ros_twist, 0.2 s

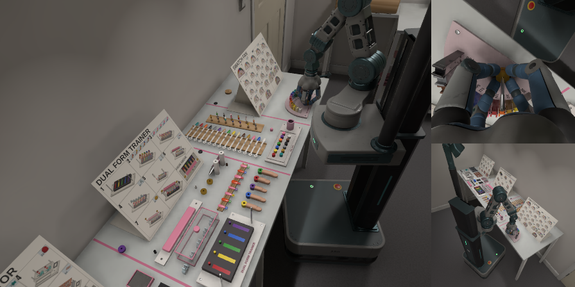R 152 -289 810, 0 0 -100, 49 87 0, 20, tips 0 -20 157, 19 0 157, 0 19 157, -20 0 158. Base. Camera 405 1003 1721, 15 -72 -68, -99 -11 -10

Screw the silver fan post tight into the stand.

twist: {linear: {x: -0.001, y: 0.000, z: 0.001}, angular: {x: 0.00, y: 0.00, z: -1.96}}
gripper: {position: 0.005}
thumb: {thumb_x: 0.000, thumb_y: 0.000, thumb_z: 0.000}
index: {index_x: 0.000, index_y: 0.000, index_z: 0.000}
middle: {middle_x: 0.000, middle_y: 0.000, middle_z: 0.000}
ring: {ring_x: 0.000, ring_y: 0.000, ring_z: 0.000}
cmd_vel: {linear: {x: 0.000, y: 0.000}, angular: {z: 0.00}}
